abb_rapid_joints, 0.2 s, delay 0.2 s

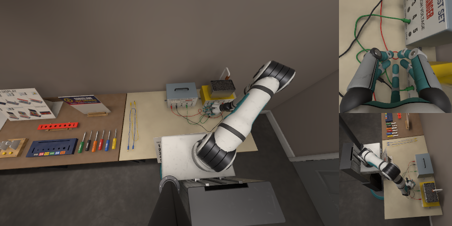R joints 44 61 106 -116 -46 125, 474 -176 895, 34 57 -74, 70 -69 -21, 25, tips 0 -20 147, 20 -6 146, 12 16 147, -12 17 147, -20 -6 146. Torso joints 866. Base. Camera 5 180 1792, 45 -3 -89, -7 -100 0
MoveAbsJ [44.4,61.5,105.6,-115.9,-46.4,125.3], vmax, fine, tool0;
g_MoveTo 24.8;
Set_thumb [0.0,-20.3,146.9];
Set_index [19.7,-6.0,146.4];
Set_middle [11.9,16.2,146.8];
Set_ring [-11.9,17.1,146.6];
Set_little [-19.9,-6.2,146.2];
Set_torso [866.0];
Set_base [0.0,0.0,0.0];

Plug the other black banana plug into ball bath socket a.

MoveAbsJ [48.9,70.1,82.6,-144.0,-61.4,132.2], vmax, fine, tool0;
g_MoveTo 25.0;
Set_thumb [0.0,-20.1,147.3];
Set_index [19.1,-6.0,146.4];
Set_middle [11.9,16.3,146.8];
Set_ring [-12.5,17.0,146.6];
Set_little [-19.9,-6.1,146.2];
Set_base [0.1,0.0,0.0];
